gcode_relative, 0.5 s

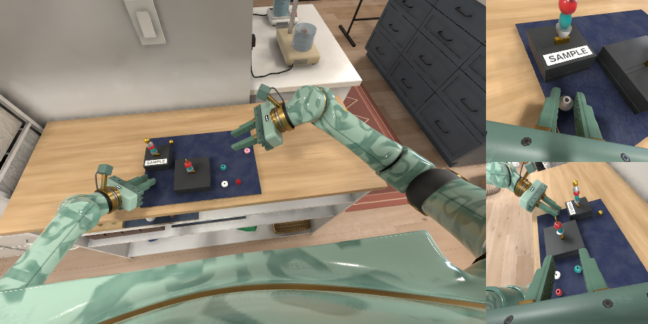R 437 -36 179, 7 82 -57, 100 -8 2, 34. L 429 257 25, 66 -44 -61, -56 -83 -1, 20. Base. Camera 101 -9 621, 51 -7 -86, -13 -99 0

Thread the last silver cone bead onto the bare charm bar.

T2 G91 G1 X2.9 Y-33.6 Z58.1 A0.1 B0.0 C-13.0 S16.2
